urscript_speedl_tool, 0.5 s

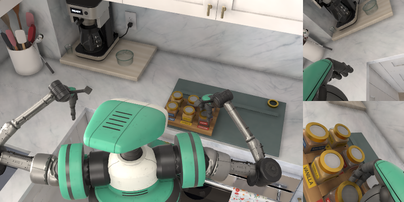R 234 1164 1095, -2 100 0, -22 0 97, 48, tips 14 15 124, 24 78 125, 6 78 125, -10 43 57, -22 41 52. L -349 1036 1018, 0 100 0, 11 0 -99, 96, tips 15 12 123, 21 -106 124, 4 -106 125, -13 -107 122, -28 -104 102. Base. Camera 1258, -1 70 71, 100 2 0

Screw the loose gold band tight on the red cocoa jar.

speedl(in_tool([0.001, -0.003, 0.007, 0.01, 0.02, 1.94]), a=5) # right
rq_move(166) # right
set_thumb([0.000, -0.013, 0.002]) # right
set_index([-0.001, 0.005, 0.001]) # right
set_middle([0.002, 0.004, 0.001]) # right
set_ring([0.000, 0.000, 0.000]) # right
set_little([-0.001, 0.002, 0.001]) # right
speedl(in_tool([0.000, 0.000, 0.000, 0.00, 0.00, 0.00]), a=5) # left
rq_move(0) # left
set_thumb([0.000, 0.000, 0.000]) # left
set_index([0.000, 0.000, 0.000]) # left
set_middle([0.000, 0.000, 0.000]) # left
set_ring([0.000, 0.000, 0.000]) # left
set_little([0.000, 0.000, 0.000]) # left
set_base([0.000, 0.000, 0.000])
